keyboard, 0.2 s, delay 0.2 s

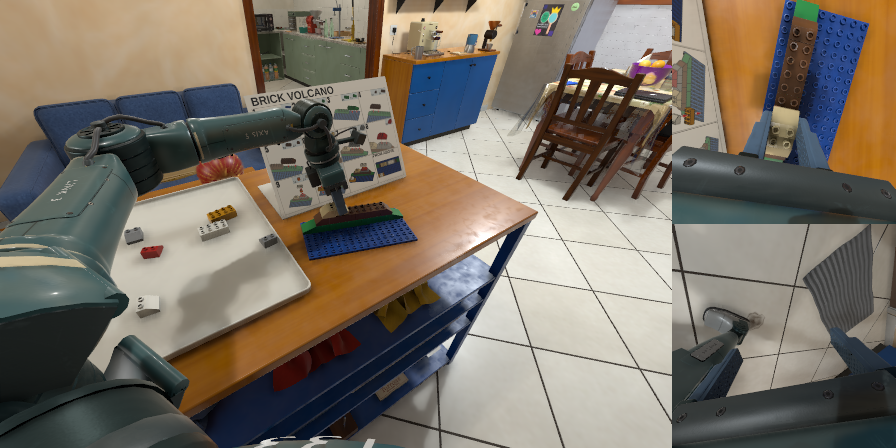R 281 813 -276, -22 90 -37, 21 -33 -92, 110. L 8 366 530, 25 96 8, 25 1 -97, 31. Base. Head 30 39. Camera 1294, 0 63 78, 100 0 0

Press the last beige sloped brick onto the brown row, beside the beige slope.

L> d1 f7 x7
